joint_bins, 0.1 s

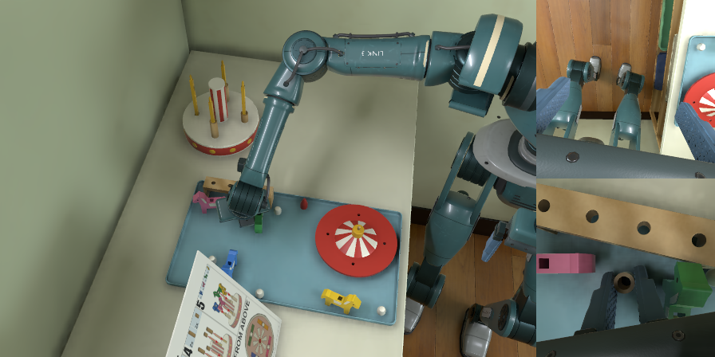R joints 70 79 -104 79 -103 77 148, 302 -605 805, -34 -27 -90, -62 78 0, 20. L joints 100 8 -85 102 -79 94 -85, 349 -47 1060, 0 0 -100, 0 -100 0, 110. Torso joints 415. Base. Camera 877 -272 1870, -53 -24 -82, -40 91 -1

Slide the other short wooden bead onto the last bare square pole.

128 128 128 128 128 128 128 0 128 128 128 128 128 128 128 255 128 128 128 128
